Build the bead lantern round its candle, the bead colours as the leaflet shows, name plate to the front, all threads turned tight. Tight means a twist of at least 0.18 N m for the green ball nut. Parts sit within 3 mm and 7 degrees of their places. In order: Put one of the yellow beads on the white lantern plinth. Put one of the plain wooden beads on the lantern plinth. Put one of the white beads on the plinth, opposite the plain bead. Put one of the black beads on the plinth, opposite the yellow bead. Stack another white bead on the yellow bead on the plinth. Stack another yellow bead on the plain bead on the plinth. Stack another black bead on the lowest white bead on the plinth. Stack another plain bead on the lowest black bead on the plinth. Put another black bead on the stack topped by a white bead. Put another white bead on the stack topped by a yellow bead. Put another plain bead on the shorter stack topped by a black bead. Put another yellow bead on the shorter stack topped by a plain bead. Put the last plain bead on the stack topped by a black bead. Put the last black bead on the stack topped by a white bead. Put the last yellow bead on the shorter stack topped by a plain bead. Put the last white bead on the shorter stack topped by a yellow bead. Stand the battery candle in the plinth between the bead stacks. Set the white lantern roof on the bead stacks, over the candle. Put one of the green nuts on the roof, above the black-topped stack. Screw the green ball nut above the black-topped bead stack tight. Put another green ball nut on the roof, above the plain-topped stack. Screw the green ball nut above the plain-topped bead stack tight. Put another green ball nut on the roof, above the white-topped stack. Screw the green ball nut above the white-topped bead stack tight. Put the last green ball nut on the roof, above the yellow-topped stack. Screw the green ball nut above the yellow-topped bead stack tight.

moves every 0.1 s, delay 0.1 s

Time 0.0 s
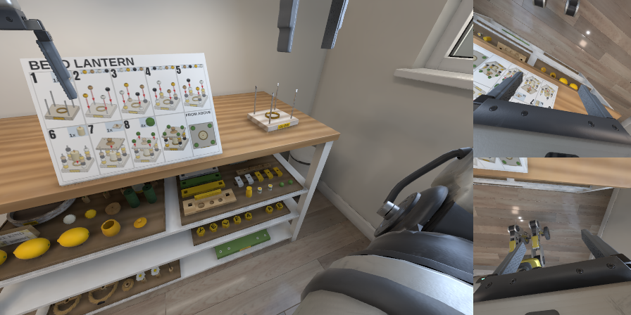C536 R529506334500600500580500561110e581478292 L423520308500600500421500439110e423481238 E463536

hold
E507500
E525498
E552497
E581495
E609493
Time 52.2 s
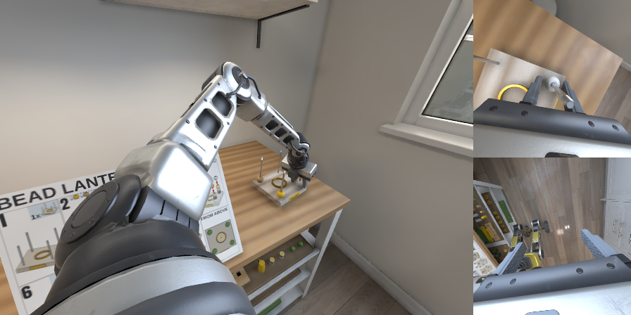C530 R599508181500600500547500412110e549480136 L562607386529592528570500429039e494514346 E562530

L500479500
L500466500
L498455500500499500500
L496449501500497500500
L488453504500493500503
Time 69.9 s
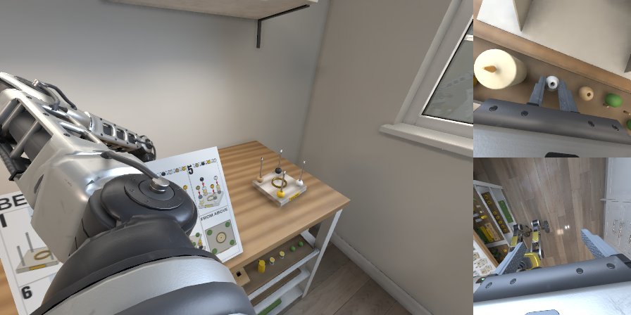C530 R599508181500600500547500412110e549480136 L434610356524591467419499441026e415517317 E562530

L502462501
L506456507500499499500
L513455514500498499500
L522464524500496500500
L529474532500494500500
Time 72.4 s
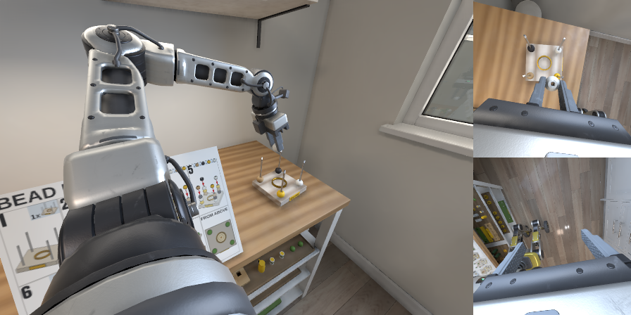C530 R599508181500600500547500412110e549480136 L536564373534592521551500414026e451497336 E562530

L514526488500490499500
L506528494
L501522498500499500500
L499513500
L499505500
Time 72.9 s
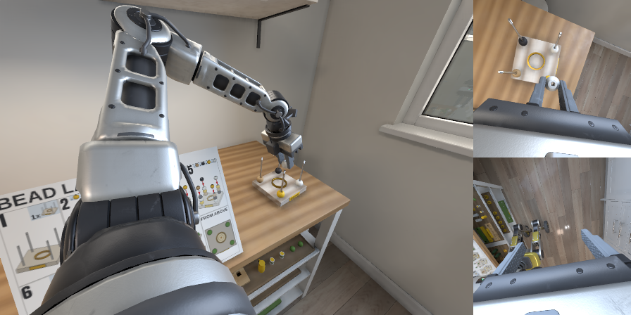C530 R599508181500600500547500412110e549480136 L540576369533591524559500419026e459495337 E562530

L499502500
hold
hold
hold
L500504500
L500508500
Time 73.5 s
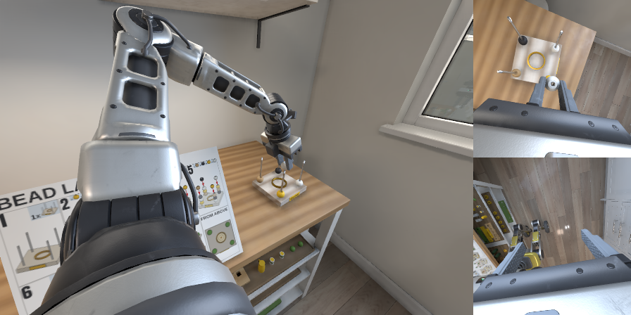C530 R599508181500600500547500412110e549480136 L540577369533591524559500419026e460495337 E562530

L499510500
L499513500500499500500
L500520500
L500527500
L499532500
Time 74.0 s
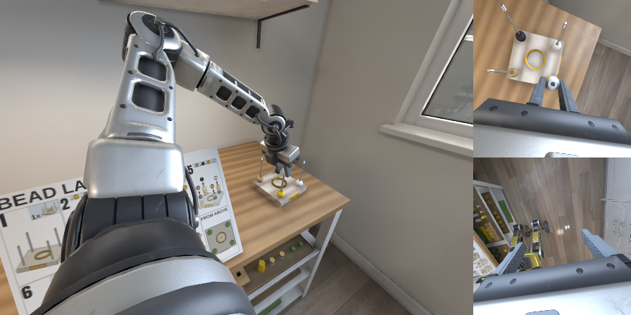C530 R599508181500600500547500412110e549480136 L540585369533591524559500419026e462496339 E562530

L499533500
L500528500
L500522500
L500514500
L500508500
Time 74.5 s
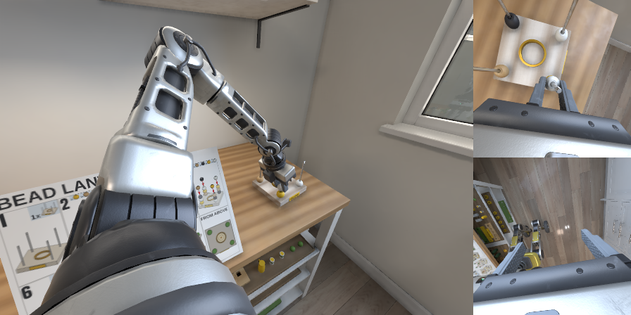C530 R599508181500600500547500412110e549480136 L540600369533591524559500419026e470501342 E562530

L500504500
hold
hold
L500500500500500500513
hold
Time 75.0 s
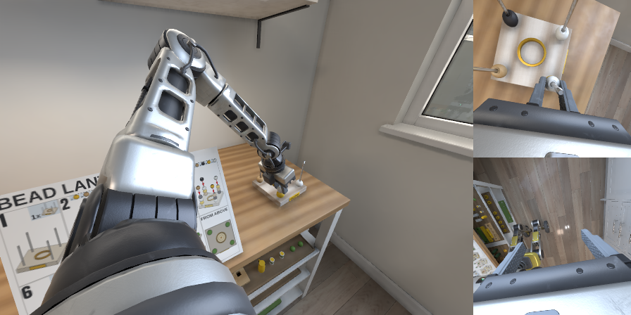C530 R599508181500600500547500412110e549480136 L540602369533591524559500419026e471502343 E562530

hold
hold
L500497500
L500491500
L500479500
L500466500
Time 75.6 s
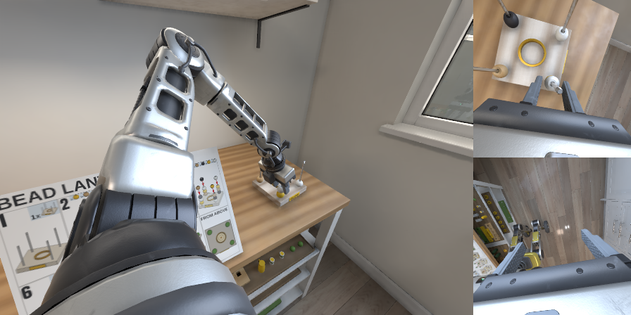C530 R599508181500600500547500412110e549480136 L539599369533591524559500419039e468500342 E562530

L497458502499499500500
L492456506499496501500
L484463512500492501503
L474477520500487500500
L465491526500482500500e485492489
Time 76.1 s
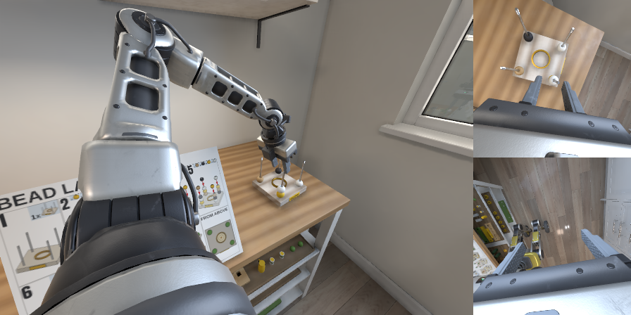C530 R599508181500600500547500412110e549480136 L536579372531591526564500423042e458495337 E562530

L459501530500480500500
L457506531501478500500
L455508529500477501500
L454508527500477501500
L453508524500476500500
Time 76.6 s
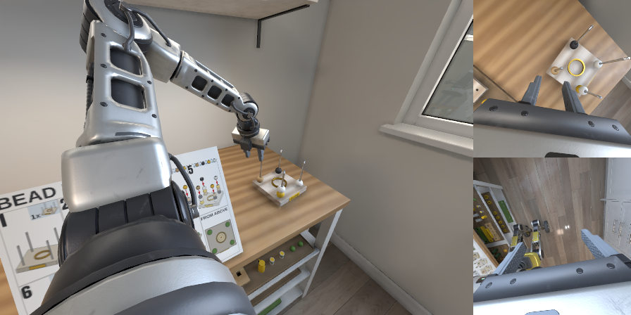C530 R599508181500600500547500412110e549480136 L513579388519592536589500454042e451492332 E562530

L451508521501475500500
L449509517501474501500
L449508514500473501500
L448509510500472501500
L447509505500472501500
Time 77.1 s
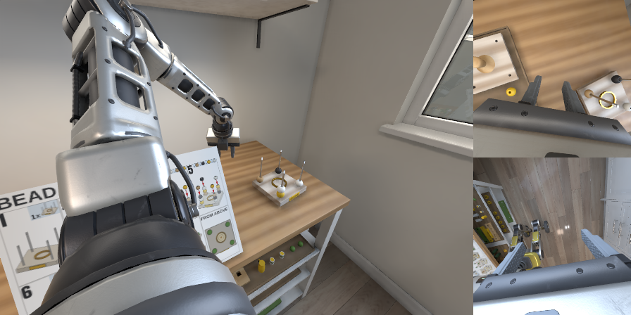C530 R599508181500600500547500412110e549480136 L486583399500591540600500501042e450490330 E562530

L447509500500472500500
L447509496500471500500
L448509492500471501500
L449508488500472501500
L449508484500472500500
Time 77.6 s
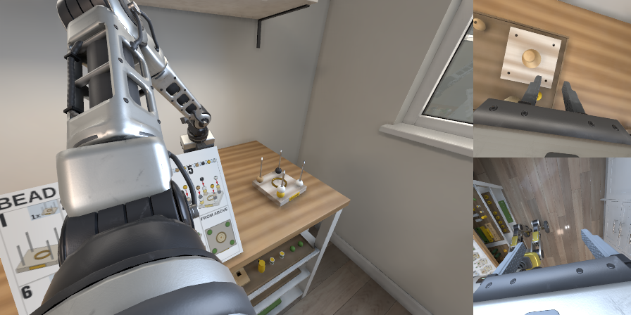C530 R599508181500600500547500412110e549480136 L456588398479591534585500553042e452489329 E562530

L451508480500472500500
L453508477500472501500
L454508474500473501500
L454508472500474500500
L455507471499474500500
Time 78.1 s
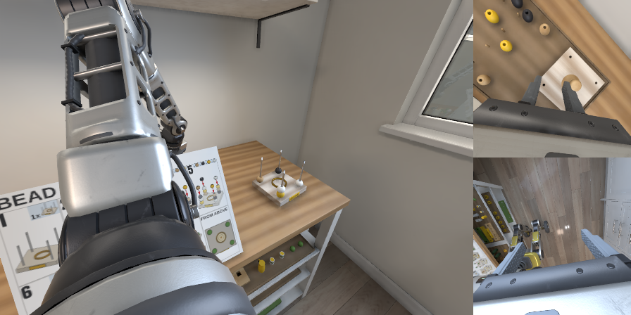C530 R599508181500600500547500412110e549480136 L427593385463591517541500591042e450489328 E562530

L456507471499474500500
L460507473500476500500
L464507476500479501500
L471508481500484501500
L481512486500489500500
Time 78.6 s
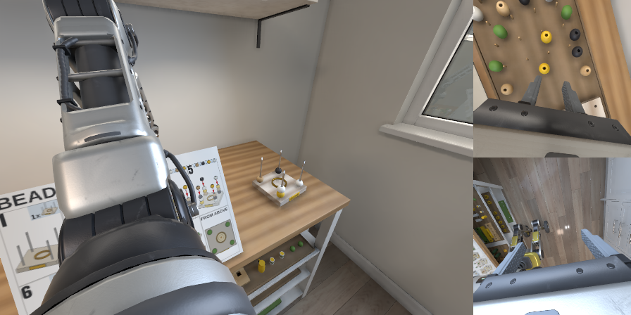C530 R599508181500600500547500412110e549480136 L406597371459591500500500600042e446491328 E562530

L489513493500493500500
L496512497
L499509499
hold
hold
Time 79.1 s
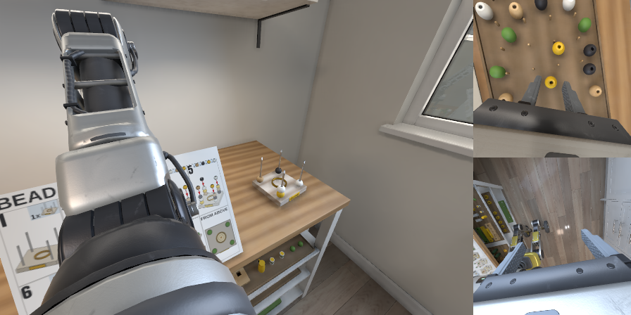C530 R599508181500600500547500412110e549480136 L400603367460591495488500599042e444496331 E562530

hold
hold
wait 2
L500506501
L500513501
L500517500
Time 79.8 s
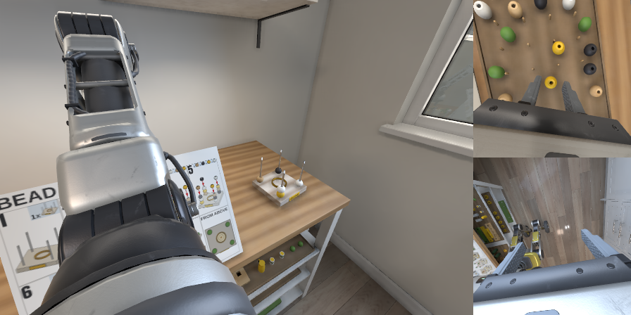C530 R599508181500600500547500412110e549480136 L400605368459591495488500599042e444498333 E562530

L500517499e496512506
L501513499
L500508500500500500470
hold
hold
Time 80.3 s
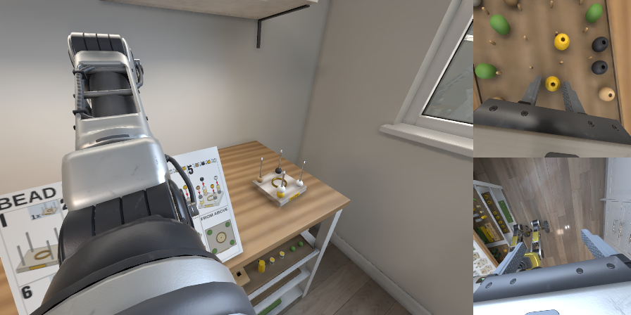C530 R599508181500600500547500412110e549480136 L400612367460591495488500599028e443502335 E562530

L500500500
L500499500
L500494500
L501485501
L503473502500502500500
L508466504500504500500
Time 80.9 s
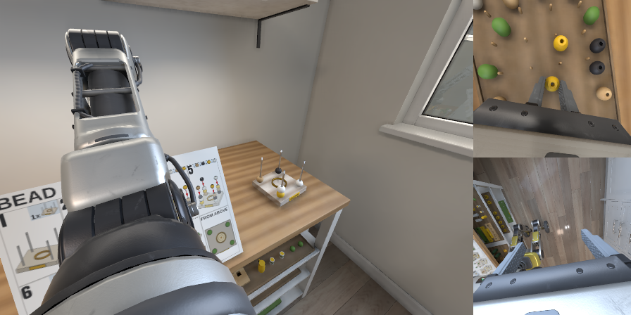C530 R599508181500600500547500412110e549480136 L401607368459591496489500599027e443497332 E562530

L518469512500509500500
L530478520499515500500
L539486525499519500500
L544490526500522500500e511492498
L547490526500523500500
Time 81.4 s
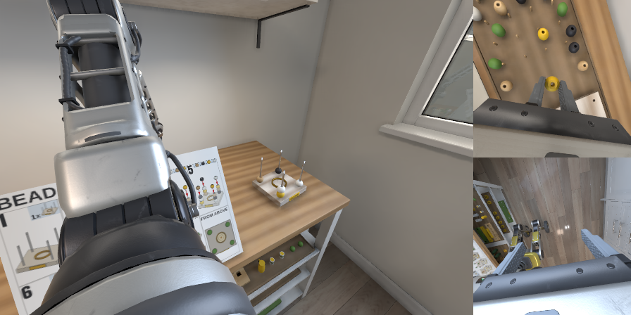C530 R599508181500600500547500412110e549480136 L413595376459591504511501599027e449490328 E562530

L549490524500523499500
L549490522500523499500
L550490520500524499500
L550489518500524500500
L551489516500523500500
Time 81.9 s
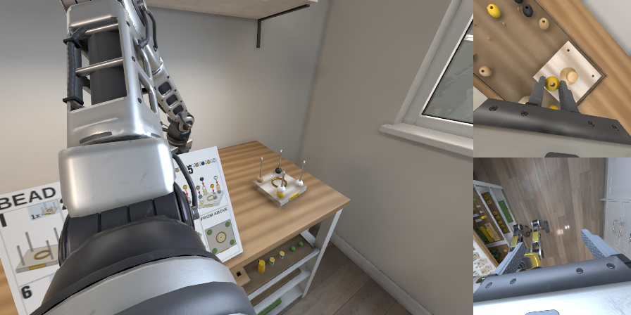C530 R599508181500600500547500412110e549480136 L443588390466591523557501582027e456485328 E562530

L552489513500523499500
L553489511500523499500e497500500
L553488508500523499500e492504501
L553487506500522499500e497504502
L553487504501522500500e496506504
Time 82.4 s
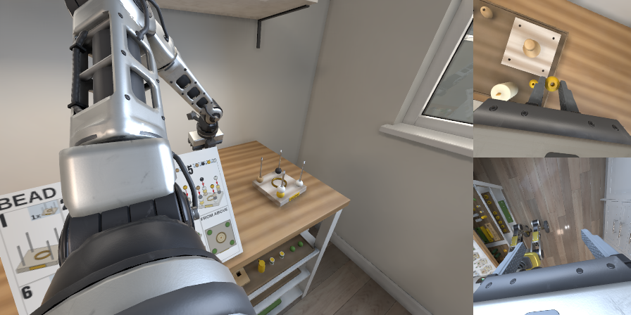C530 R599508181500600500547500412110e549480136 L472582396480592535587500550027e456486328 E562530

L553487502501522500500e495509507
L553487500500522499500
L553487498500521499500
L552487495500521500500
L551487493500520500500
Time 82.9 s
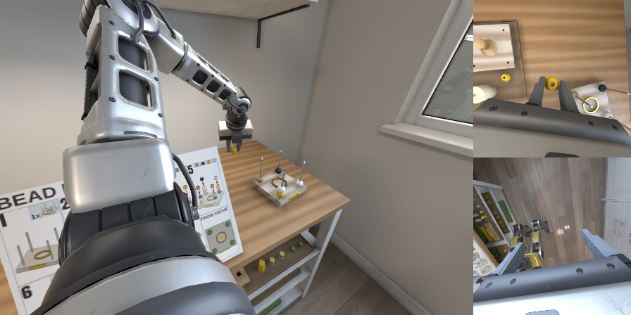C530 R599508181500600500547500412110e549480136 L499575396494591540599500514027e456489331 E562530

L545489493500517499500
L537493493500514499500
L526504495499510500500
L516514497500507500500
L508516498
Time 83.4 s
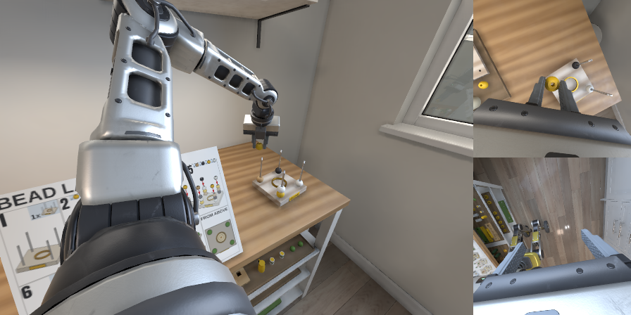C530 R599508181500600500547500412110e549480136 L522572392506592540599501483027e464491335 E562530

L502512499
hold
L499502500
hold
L500500500
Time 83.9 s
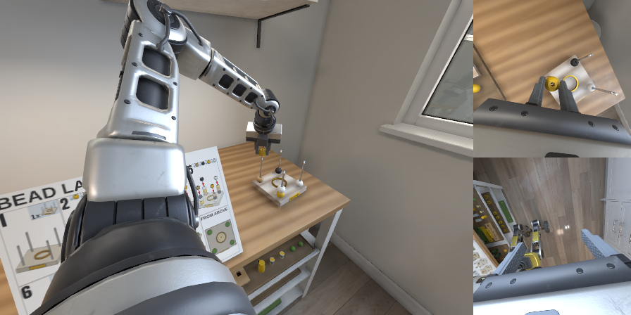C530 R599508181500600500547500412110e549480136 L523576392507591540598500481027e465492336 E562530

hold
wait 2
L500504500
L500508499
L500510499
L500512500
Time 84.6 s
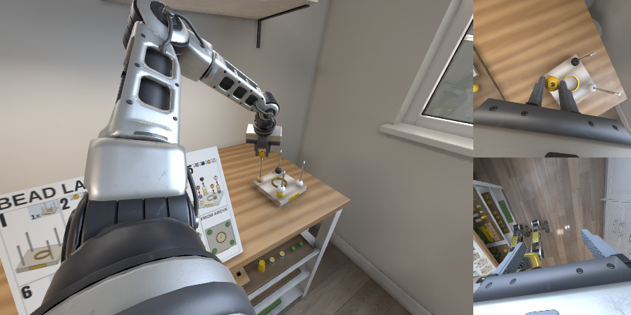C530 R599508181500600500547500412110e549480136 L523579392507591540598500481027e466492337 E562530

L500520500
L500527500
L500532500
L500533500
L500528500
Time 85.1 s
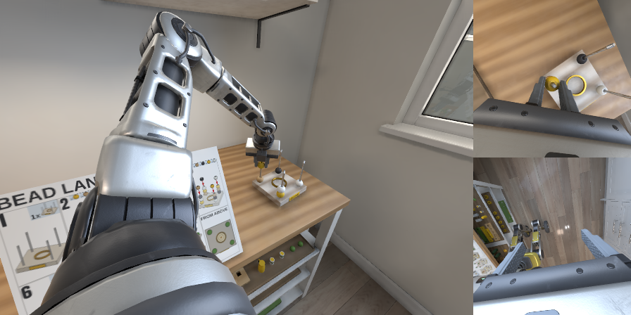C530 R599508181500600500547500412110e549480136 L523594392507591540598501481027e472498341 E562530

L500522500
L500515500
L500509500
L500504500
hold
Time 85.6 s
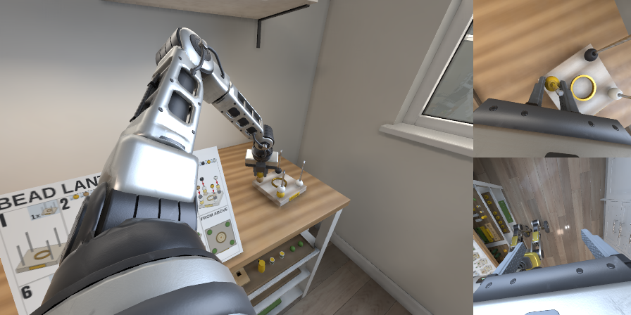C530 R599508181500600500547500412110e549480136 L523602392507591540598500481027e475501343 E562530

hold
L500500499499500500512
hold
hold
hold
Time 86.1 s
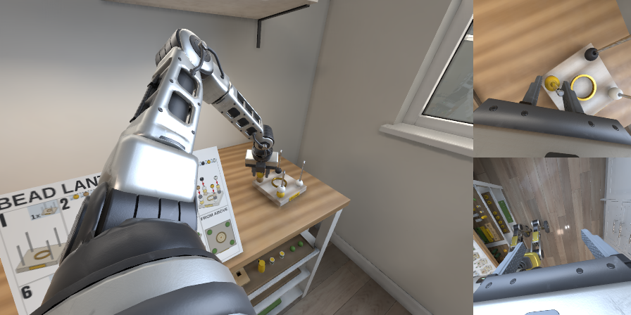C530 R599508181500600500547500412110e549480136 L523602392507592539598500481039e475501343 E562530

L500499500
L500493501
L500486500
L500473500
L499462500
L495456502500497500500
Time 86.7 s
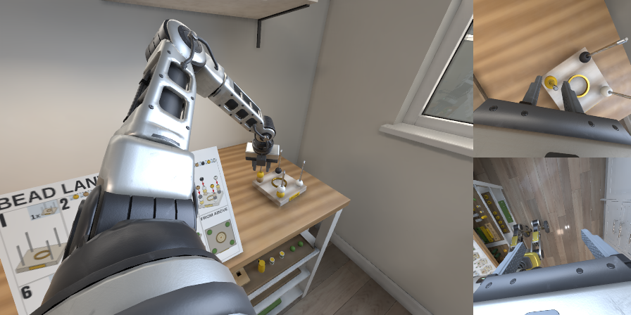C530 R599508181500600500547500412110e549480136 L523593392508592540598500481039e472499341 E562530

L488456504500493500503
L477468507500488500500
L466482511500482500500
L457496514500477501500
L452506515500474501500e497496497
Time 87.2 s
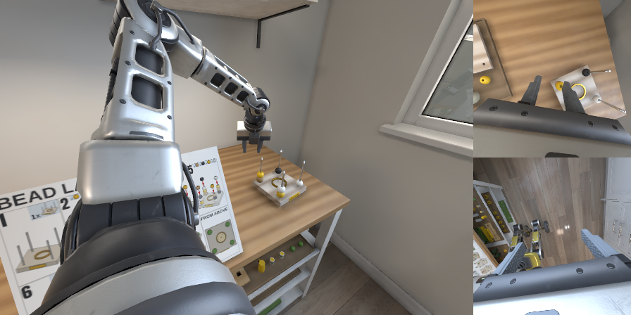C530 R599508181500600500547500412110e549480136 L508576396497592540600500509042e461491334 E562530

L450510514500474500500
L449510513500474500500
L448511511500475501500
L449510509501476501500
L449510506500477500500
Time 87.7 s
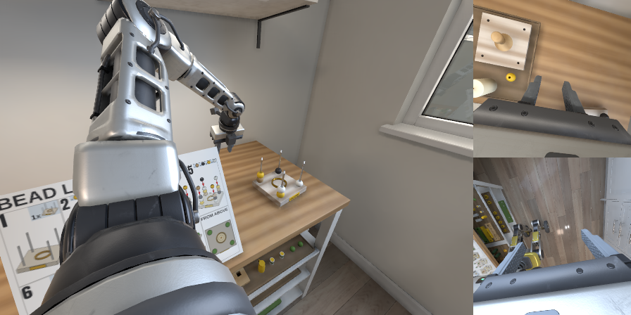C530 R599508181500600500547500412110e549480136 L483581403479592535586500551042e459492334 E562530

L448510504500478500500
L447510503500480501500
L448509501500481501500
L448509498500481500500
L448508497500483500500
